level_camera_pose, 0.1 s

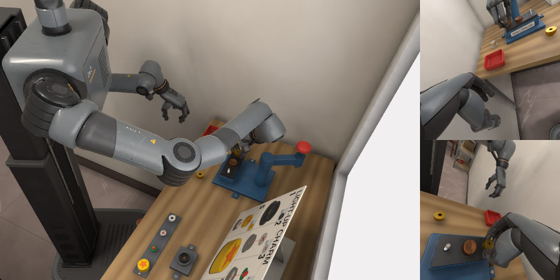R 156 856 793, 0 100 1, -55 0 84, 17, tips 16 30 123, 25 65 125, 6 62 124, -14 43 57. L -89 888 994, -11 99 -1, -99 -11 -7, 40, tips 17 -18 123, 26 -75 124, 6 -75 125, -13 -40 67. Base. Camera 932, 5 71 70, 100 -6 0
R539714448500600501445500584017t500500500i500500500m500500500r500500500 L478722499489599499401489493040t500500500i500500500m500500500r500500500 B500500500

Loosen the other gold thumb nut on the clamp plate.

R538713448500600500446500584018t500499500i500502500m500502500r500499501 L478722499490599499401490493041r500500499
